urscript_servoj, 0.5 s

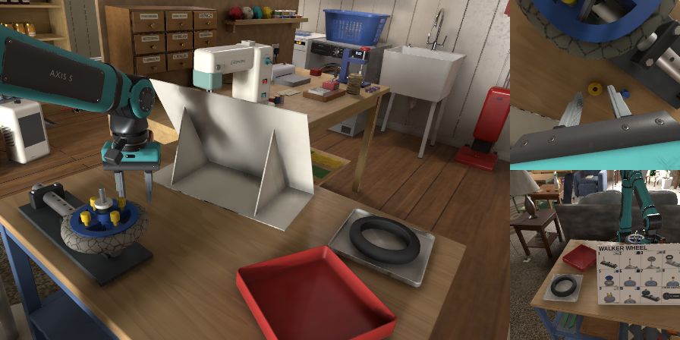R joints -42 -3 116 0 67 -27, 459 361 59, 0 -1 -100, -94 34 0, 45. Camera 337 -352 488, 45 77 -45, 88 -47 7
servoj([-0.7393, -0.0541, 2.0239, -0.0052, 1.1766, -0.4794])
rq_move(151)

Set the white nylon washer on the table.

servoj([-0.6811, -0.2691, 2.0059, -0.0045, 1.4087, -0.5191])
